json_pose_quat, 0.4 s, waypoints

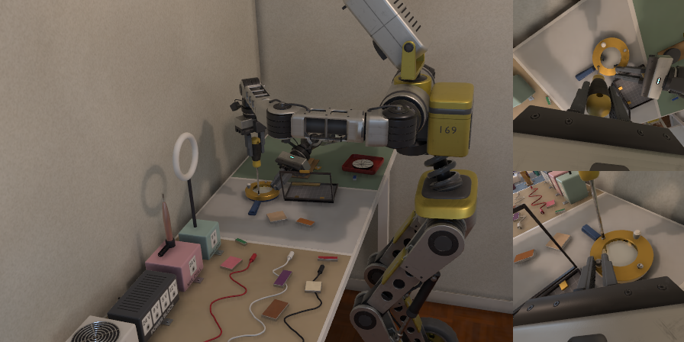R 478 -39 39, 39 78 -49, 90 -44 1, 13. L 521 16 186, 1 0 -100, -65 -76 0, 32. Base. Camera -142 1696 949, 33 -84 -42, -94 -33 -8
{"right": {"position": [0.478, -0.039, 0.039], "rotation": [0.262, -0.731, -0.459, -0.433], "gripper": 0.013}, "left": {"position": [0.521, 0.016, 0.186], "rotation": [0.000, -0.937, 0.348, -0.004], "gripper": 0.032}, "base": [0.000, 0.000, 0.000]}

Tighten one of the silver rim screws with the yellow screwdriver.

{"right": {"position": [0.477, -0.040, 0.030], "rotation": [0.258, -0.736, -0.460, -0.424], "gripper": 0.000}, "left": {"position": [0.523, 0.017, 0.183], "rotation": [0.000, -0.707, 0.708, -0.002], "gripper": 0.000}}
